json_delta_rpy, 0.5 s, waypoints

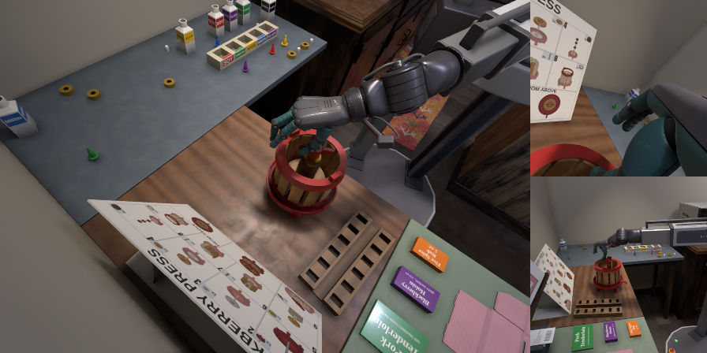R 590 -532 217, 13 -33 -94, 33 -87 35, 57, tips 20 12 122, 23 84 123, 6 84 123, -8 32 78, -18 32 70. Base. Camera 950 -508 641, -53 -9 -85, -33 94 10

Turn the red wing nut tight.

{"arm": {"position": {"x": -43.8, "y": 36.1, "z": -1.6}, "rotation": {"roll": -0.3, "pitch": 0.1, "yaw": 0.1}, "grip": 0.63, "thumb": {"thumb_x": -6.8, "thumb_y": -0.5, "thumb_z": -0.9}, "index": {"index_x": 0.0, "index_y": 0.2, "index_z": 0.0}, "middle": {"middle_x": 0.0, "middle_y": -0.1, "middle_z": 0.0}, "ring": {"ring_x": -0.1, "ring_y": 0.0, "ring_z": -0.9}, "little": {"little_x": 0.4, "little_y": 0.0, "little_z": 0.2}}, "base": {"forward": -0.1, "left": 0.1, "turn_left": 0.0}}
